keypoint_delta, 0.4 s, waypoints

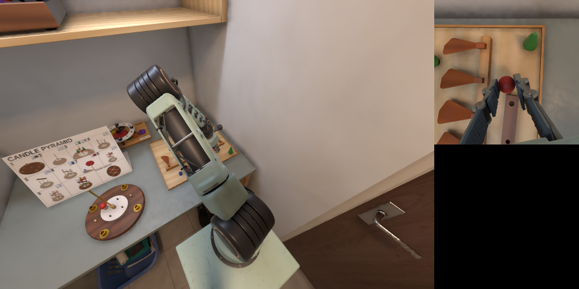R -12 712 603, 22 94 27, 76 1 -65, 30. Base. Camera 788, 0 75 67, 100 0 0

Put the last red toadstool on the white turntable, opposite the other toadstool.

R434483436481500499486500523 B500499500
